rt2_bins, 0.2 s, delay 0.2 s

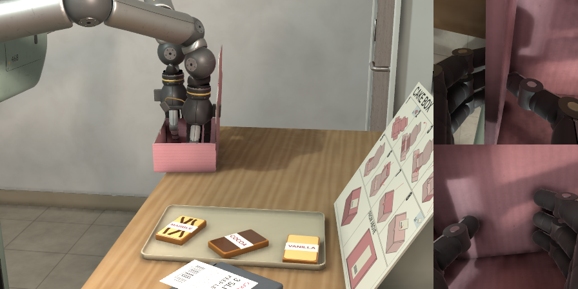R 591 -36 22, -7 1 -100, -10 99 2, 53, tips 0 -36 145, 23 34 147, 0 34 147, -23 35 146. L 509 86 27, 1 1 -100, 15 -99 0, 9, tips 0 8 139, 23 -18 145, 0 -19 145, -23 -20 144. Base. Camera 914 -1470 508, -18 94 -30, 98 18 -2

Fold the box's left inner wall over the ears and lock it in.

0 128 128 128 128 128 128 149 128 128 128 128 128 128 128 128 128 128 128 128 128 130 129 129 128 128 255 128 127 128 128 129 128 128 128 128 128 129 128 128 128 128
